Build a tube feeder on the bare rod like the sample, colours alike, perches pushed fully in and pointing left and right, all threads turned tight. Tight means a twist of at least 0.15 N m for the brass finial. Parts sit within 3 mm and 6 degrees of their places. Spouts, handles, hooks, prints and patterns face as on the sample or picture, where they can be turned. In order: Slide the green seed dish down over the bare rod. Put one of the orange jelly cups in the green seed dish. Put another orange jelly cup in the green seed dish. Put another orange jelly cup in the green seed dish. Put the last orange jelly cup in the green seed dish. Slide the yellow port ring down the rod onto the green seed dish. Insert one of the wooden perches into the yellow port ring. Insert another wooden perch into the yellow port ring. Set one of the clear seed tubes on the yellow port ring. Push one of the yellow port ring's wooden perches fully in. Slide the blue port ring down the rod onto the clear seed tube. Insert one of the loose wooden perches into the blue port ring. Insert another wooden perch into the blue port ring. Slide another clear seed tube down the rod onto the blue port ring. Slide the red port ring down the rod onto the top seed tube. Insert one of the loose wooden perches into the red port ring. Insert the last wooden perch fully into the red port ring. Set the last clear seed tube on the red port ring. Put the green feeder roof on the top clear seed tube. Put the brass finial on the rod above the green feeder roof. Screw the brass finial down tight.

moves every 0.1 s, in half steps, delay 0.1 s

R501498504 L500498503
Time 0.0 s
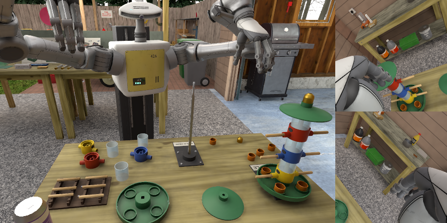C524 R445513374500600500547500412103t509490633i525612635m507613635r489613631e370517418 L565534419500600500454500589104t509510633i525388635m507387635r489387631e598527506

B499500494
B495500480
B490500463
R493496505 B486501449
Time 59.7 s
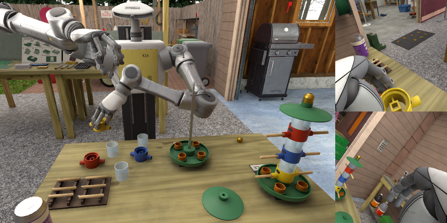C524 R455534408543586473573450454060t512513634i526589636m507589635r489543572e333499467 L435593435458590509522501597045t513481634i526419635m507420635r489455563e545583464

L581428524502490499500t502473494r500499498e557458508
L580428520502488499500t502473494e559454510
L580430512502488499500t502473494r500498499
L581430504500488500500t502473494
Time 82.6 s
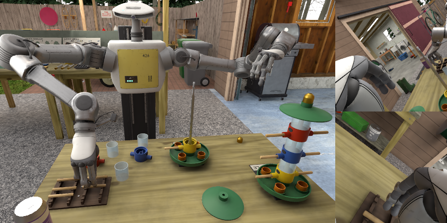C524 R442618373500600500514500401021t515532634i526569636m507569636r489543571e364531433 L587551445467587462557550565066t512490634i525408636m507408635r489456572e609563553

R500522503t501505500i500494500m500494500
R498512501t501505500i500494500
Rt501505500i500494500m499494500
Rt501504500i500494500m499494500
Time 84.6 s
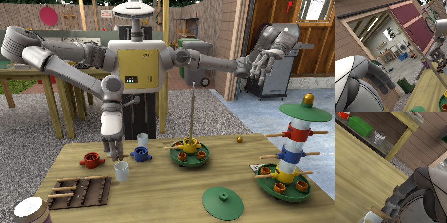C524 R462605395500600499514499401003t517540634i525559636m507559635r489546561e377521431 L587551445467587463557550565066t512490634i525408636m507408635r489456572e609562553

R566478576t501519493e567482492
R564476577t501519493e571482494
R565478579t501519493e575484496
R567478578t501519493e578482499
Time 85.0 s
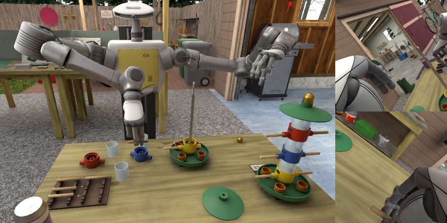C524 R479600414500600499514499401003t517540634i525559636m507559635r489547560e392517429 L587551445467587463557550565066t512490634i525408636m507408635r489456572e609562553

R567478578t501519493e580484502
R567476578t501519493e583484507
R567478578t501519493e587484512
R566478576t501519493e588486517
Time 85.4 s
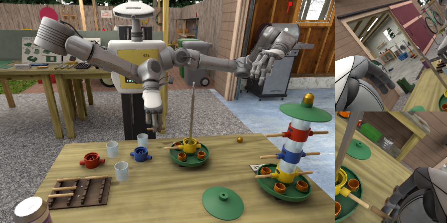C524 R493596428500600500514500401003t517540634i525559636m507559635r489547560e411513431 L587551445467587463557550565066t512490634i525408636m507408635r489456572e609562553

R568478572t501519493e585486520
R574482563t501519493e589492525
R580488551502498499500t501519493e588498528
R589492535t501519493
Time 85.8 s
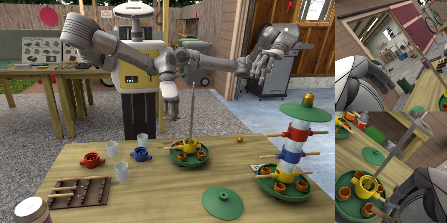C524 R509592443500600500514500401003t517540634i525559636m507559635r489547560e430510436 L587551445467587463557550565066t512490634i525408636m507408635r489456572e609562553

R593500520t501519493
R590512503t501519493
R584526487t501519493
R578540472t501519493e561546523
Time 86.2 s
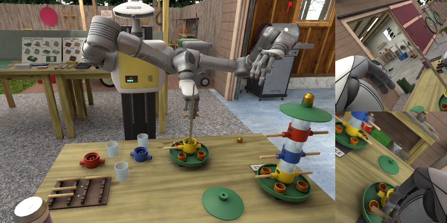C524 R529594446499600501514501401003t517540634i525559636m507559635r489547560e447516442 L587551445467587463557550565066t512490634i525408636m507408635r489456572e609562553

R572550459t501519493e555550522
R561554452498500497500t501519493
R551552447t501519493
R527546442t501519493
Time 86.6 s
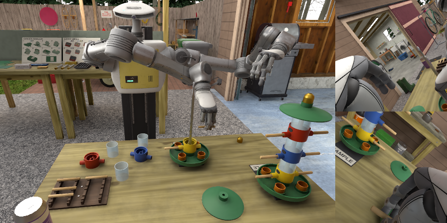C524 R545605437499600501514501401003t517540634i525559636m507559635r489547560e457527446 L587551445467587463557550565066t512490634i525408636m507408635r489456572e609562553

R502538437t501519493
R485528444t501519493
R480520458t501519493
R485512476t501519493
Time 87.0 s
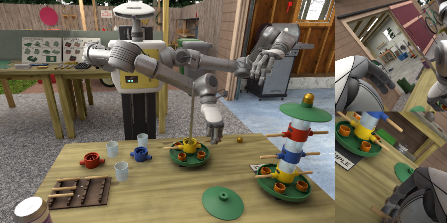C524 R545613424500600500514500401003t517540634i525559636m507559635r489547560e455534444 L587551445467587463557550565066t512490634i525408636m507408635r489456572e609562553

Rt501519493
Rt501519493
Rt501519493
Rt501519493
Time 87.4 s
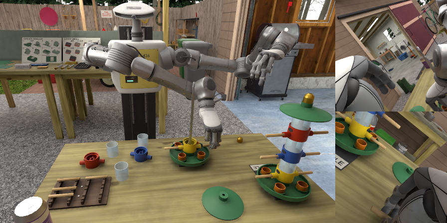C524 R545614423500600500514500401003t517540634i525559636m507559635r489547560e455534443 L587551445467587462557550565066t512490634i525408636m507408635r489456572e609562553

R492498503t501519493e501496502
R488498504500500497500t501519493
R484498502t501519493
R479498498t501519493
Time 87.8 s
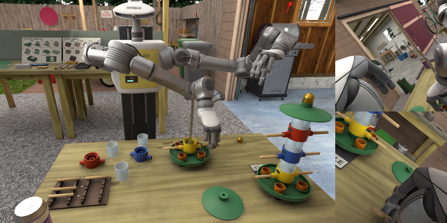C524 R543614423502600500515500401003t517540634i525559636m507559635r489547560e453533442 L587551445467587462557550565066t512490634i525408636m507408635r489456572e609562553

R476498497t500519493
R473498497t500519493
R472498495t500519493
R473498497t500518493
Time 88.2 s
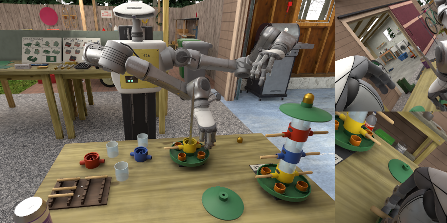C524 R538614422502600500515500401003t517540634i525559636m507560635r489547560e449532440 L587551445467587462557550565066t512490634i525408636m507408635r489456572e609562553

Rt500518493
R490498500t500518493
R496498501t500518493
Rt500518493
